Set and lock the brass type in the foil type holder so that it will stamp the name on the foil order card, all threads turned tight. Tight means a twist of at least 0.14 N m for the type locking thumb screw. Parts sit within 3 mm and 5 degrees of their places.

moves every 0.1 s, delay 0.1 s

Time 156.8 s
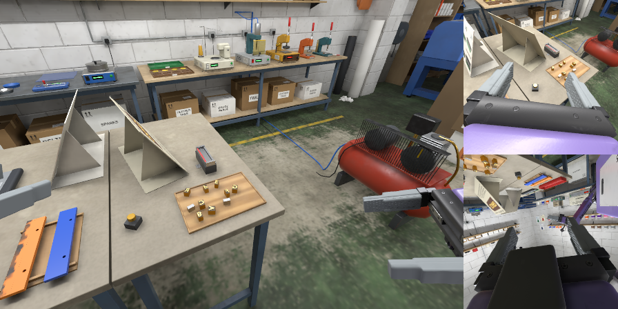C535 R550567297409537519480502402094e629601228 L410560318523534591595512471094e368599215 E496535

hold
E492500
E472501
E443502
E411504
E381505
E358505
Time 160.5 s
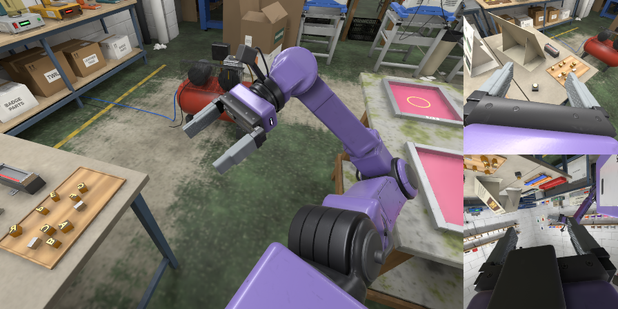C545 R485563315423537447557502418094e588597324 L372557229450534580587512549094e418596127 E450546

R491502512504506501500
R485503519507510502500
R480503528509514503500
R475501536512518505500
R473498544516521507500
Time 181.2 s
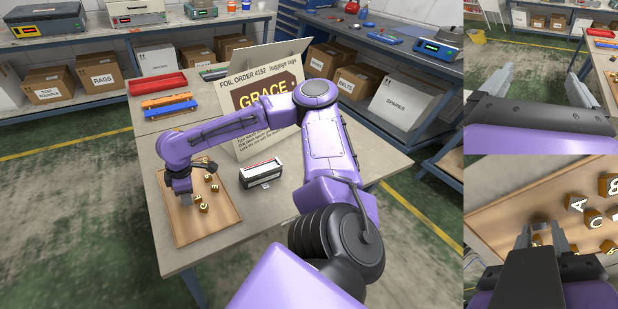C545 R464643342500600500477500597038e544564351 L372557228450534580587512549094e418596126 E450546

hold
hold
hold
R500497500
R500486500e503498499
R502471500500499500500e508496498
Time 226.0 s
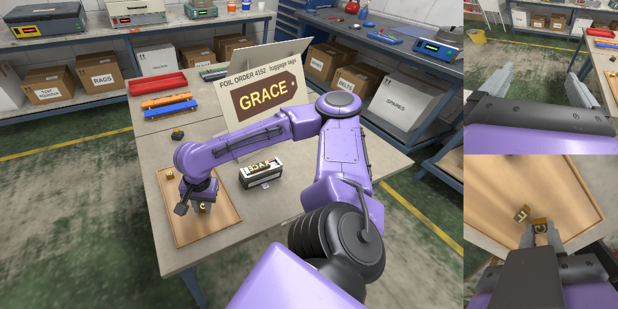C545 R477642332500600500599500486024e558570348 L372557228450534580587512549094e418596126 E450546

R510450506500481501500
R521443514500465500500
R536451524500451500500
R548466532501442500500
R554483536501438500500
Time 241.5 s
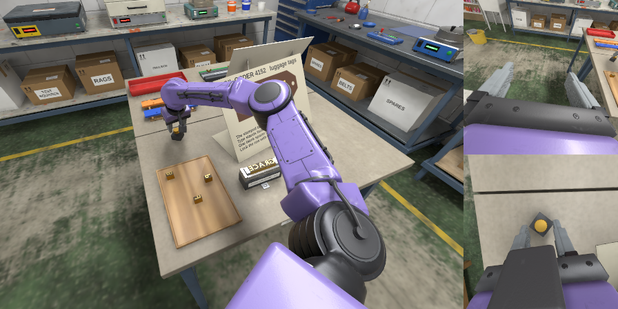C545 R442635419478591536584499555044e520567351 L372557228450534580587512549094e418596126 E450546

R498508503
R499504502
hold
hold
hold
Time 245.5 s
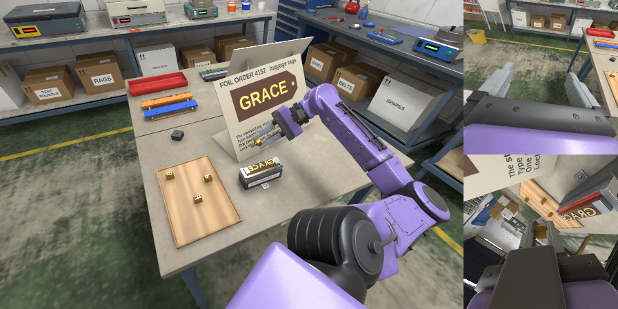C545 R524613375419555482556567451024e597602307 L372557228450534580587512549094e418596126 E450546

R563504510485509509500
R561507510486509509500e505495492
R555517508487508508500e502499495
R544529505488507507500
R520541499490506506500
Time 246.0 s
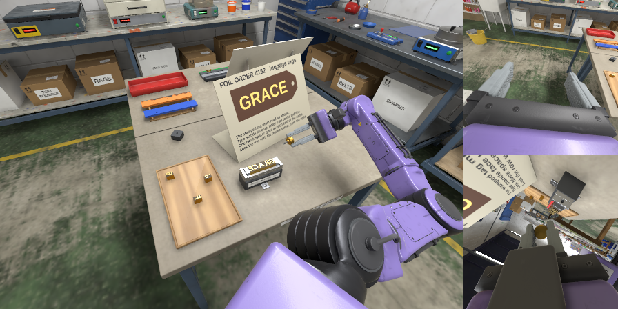C545 R549618379410540484540561431024e599601304 L372557228450534580587512549094e418596127 E450546

R498546494492505505500
R486541492e494520490
R487530493498502501500e495517493
R493516496
hold
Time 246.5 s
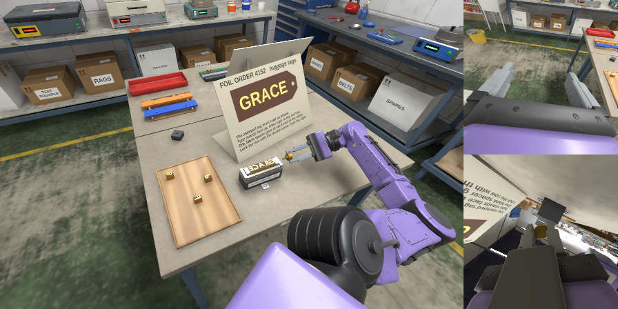C545 R547634376407534485533557425024e597608300 L372557228450534580587512549094e418596126 E450546

R500501500
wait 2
R499500500
R498500499
R496500498
R495500497
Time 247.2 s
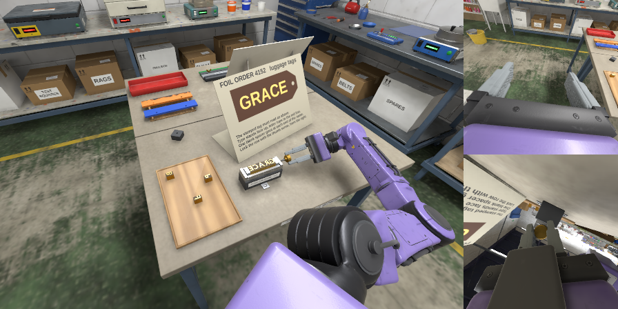C545 R546634376407535485533557425024e597608300 L372557228450534580587512549094e418596126 E450546

R494500497
R493500497
R493500497
R494500497
hold
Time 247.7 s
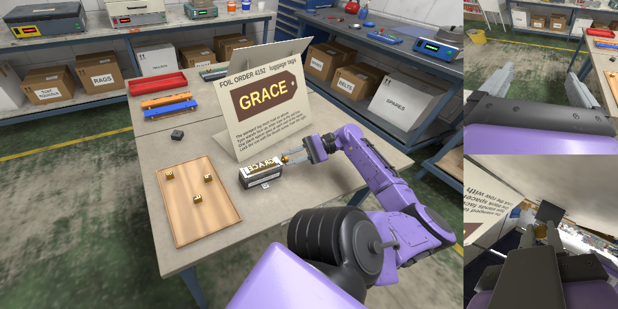C545 R544634375407535485533557425024e597608299 L372557229450534580587512549094e418596127 E450546

R500500500
hold
hold
hold
hold
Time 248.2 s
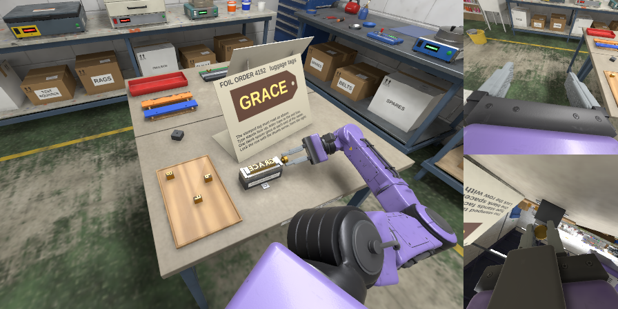C545 R544634375407535485533557425024e597608299 L372557228450534580587512549094e418596127 E450546

hold
R499501500492499497500
R499501499485499493500
R500501499479499491500
R500501499479500490500
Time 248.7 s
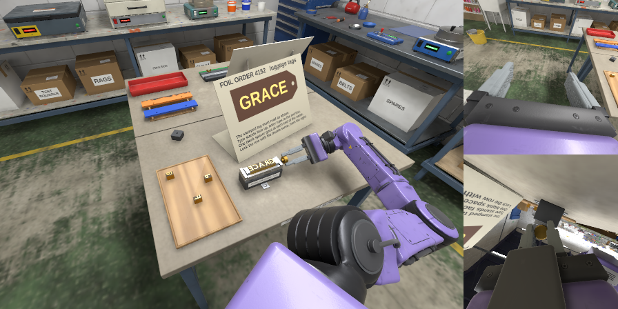C545 R544634374409537481536547420024e598603302 L372557228450534580587512549094e418596127 E450546

R500501499479500490500e501479518
R500501498479500489500
R500501498478500489500
R500501498478499490500
R500501498478499490500
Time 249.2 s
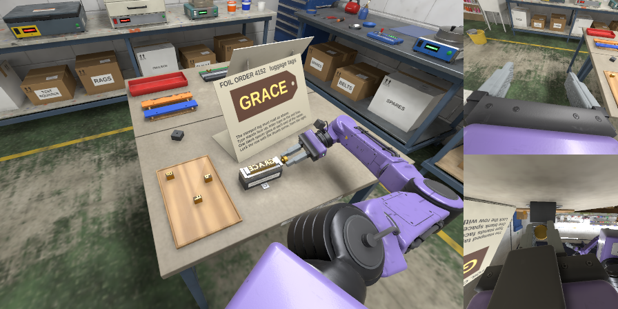C545 R544635374414541469540516410024e598595309 L372557228450534580587512549094e418596126 E450546

R500500498480499490500e493486520
R500500499486499493500
hold
hold
hold
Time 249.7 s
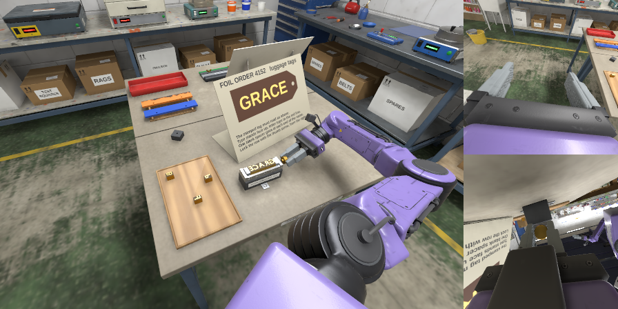C545 R544635374419541458541488410024e596590316 L372557228450534580587512549094e418596126 E450546

hold
R499501499500500499510
R499501499500500499508
hold
R500499500
R501499500503499496500
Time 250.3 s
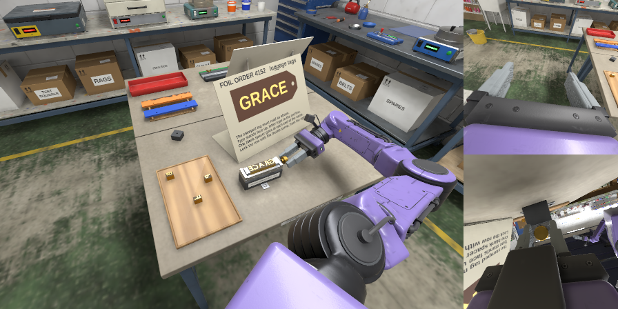C545 R544635373420542458541487410032e596590316 L372557228450534580587512549094e418596126 E450546

R502498501508498489500
R502498501515497479500
R502498501521497470500e511495481
R502499501526498463500
R502499502528499459500
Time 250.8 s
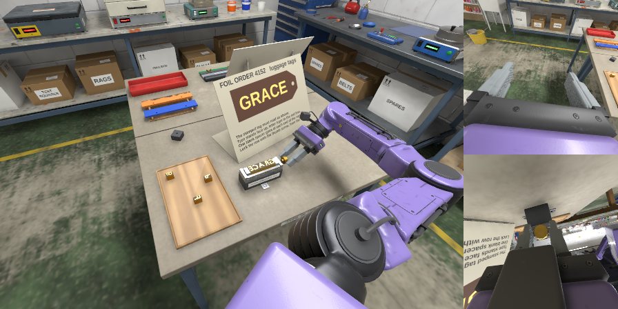C545 R544635373436569466541493409032e600588310 L372557229450534580587512549094e418596126 E450545

R502498502528500460500e508492484
R502498502526500462500
R501498502523501468500
R501499501517501475500
R500500501511501484500
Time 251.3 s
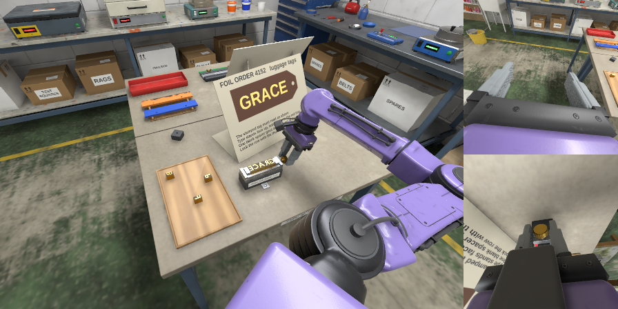C545 R545634374486599501541506409032e602583306 L372557229450534580587512549094e418596127 E450546

R501500500506501492500
hold
hold
R500500500
hold
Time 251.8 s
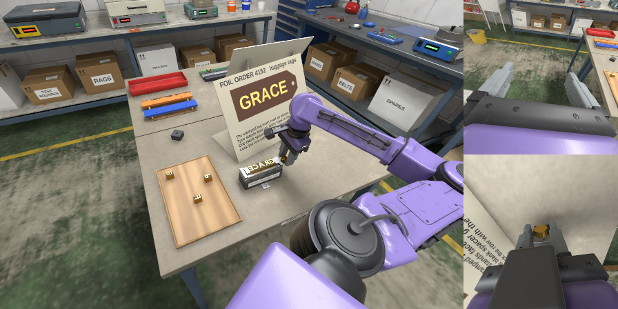C545 R545634374496600508541509409032e602582306 L372557228450534580587512549094e418596126 E450546

R500501499499500500497
R502502497
R502506496499499500500
R502514497
R501522498e499507500
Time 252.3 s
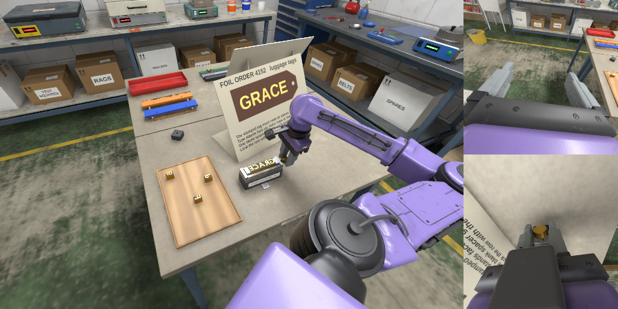C545 R546635374496600508541509409030e603582305 L372557228450534580587512549094e418596126 E450546

R500526499
R499521501
R499512506
R498499508
R499487506
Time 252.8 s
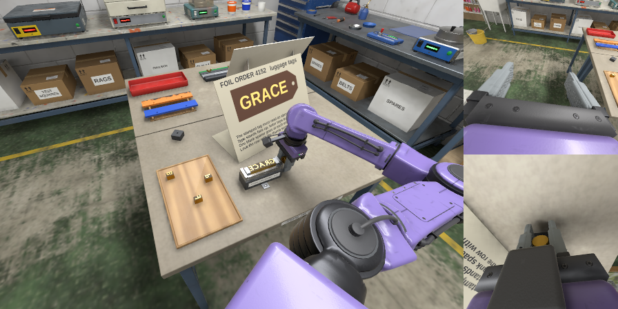C545 R545642375496600507541508409030e601584308 L372557229450534580587512549094e418596127 E450546

R500478503
R501474503
R503480500
R503489495
R503502493
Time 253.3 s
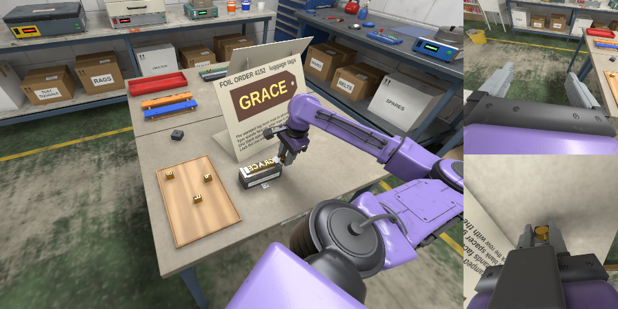C545 R545634375496600507541508409029e602582307 L372557228450534580587512549094e418596127 E450546

R502514495
R501521498e500507498
R500526499
R499521501
R498513506
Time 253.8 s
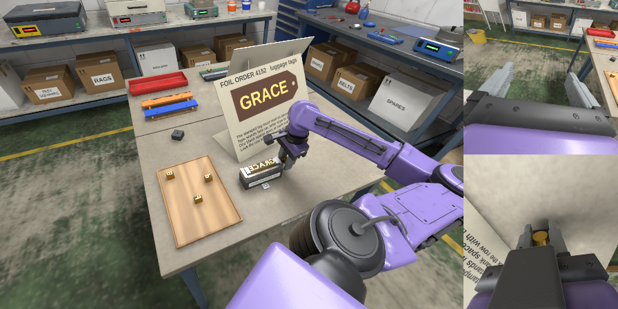C545 R545641374496600507541508409029e602584306 L372557228450534580587512549094e418596126 E450546

R499499508
R499487506 L501499501
R500478504 L500500501
R500474503
R502479500
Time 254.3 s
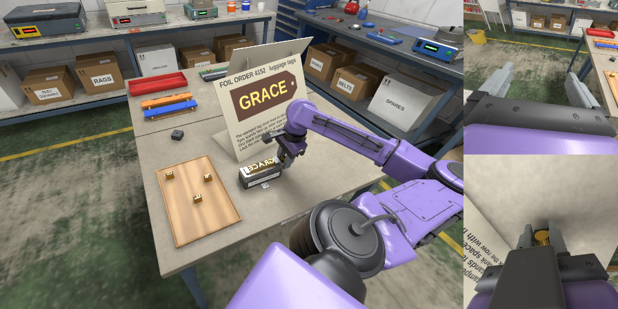C545 R545637376496600507542508409030e602583308 L372557229450534580587512549094e418596127 E450546

R504489495
R504502493
R502514495
R500521498e500508498
R500526499
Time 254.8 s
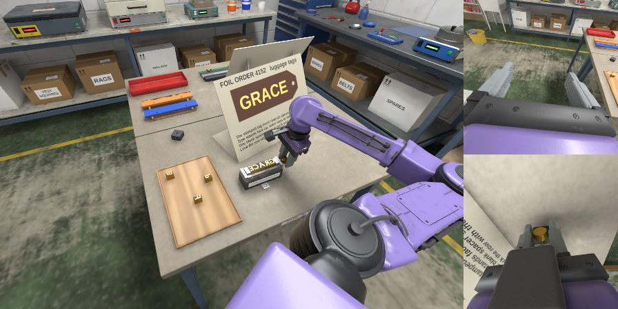C545 R545637374496600508541509409030e602583305 L372557228450534580587512549094e418596126 E450546

R499521501
R498513505
R499499507500500499500 L501499500
R499487506
R500478504
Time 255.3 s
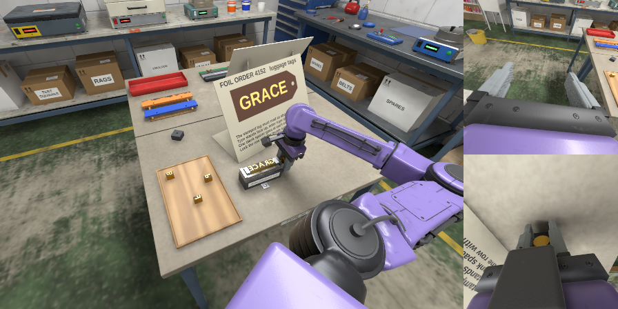C545 R544641375497600507541508409030e601584308 L372557229450534580587512549094e418596127 E450546

R500473503
R502479500
R503489495
R504502494
R502514495
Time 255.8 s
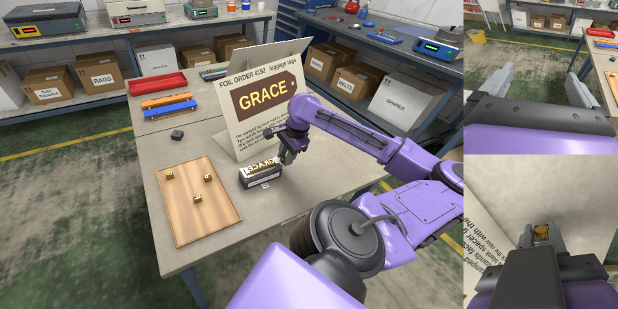C545 R545635374497600507541508409029e602583306 L372557229450534580587512549094e418596126 E450546

R501521498 L500500499
R500526499
R499521502e499506502
R498512506
R499499508
